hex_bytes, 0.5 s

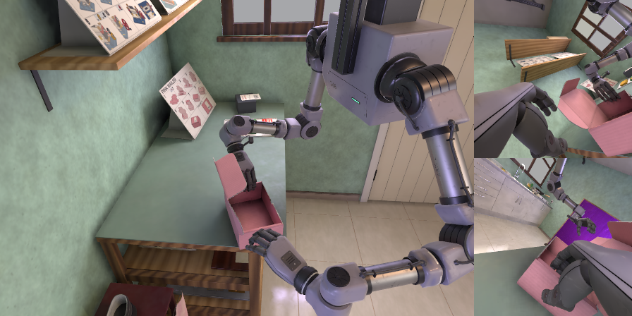R 18 785 915, 10 96 -27, 34 -28 -90, 28, tips 15 26 125, 22 68 125, 5 68 125, -13 69 121, -33 69 109. L 51 681 535, -52 61 60, 40 79 -47, 51, tips 15 -14 125, 24 -80 125, 5 -80 125, -14 -81 122, -35 -81 109. Base. Camera 1653, -2 58 81, 100 4 0

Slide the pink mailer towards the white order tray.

8077C58E786A7FD802B5D80080080080080080080080080080080080080080080080080080080080080076F800800800800800800800800800800800800800800800800800800
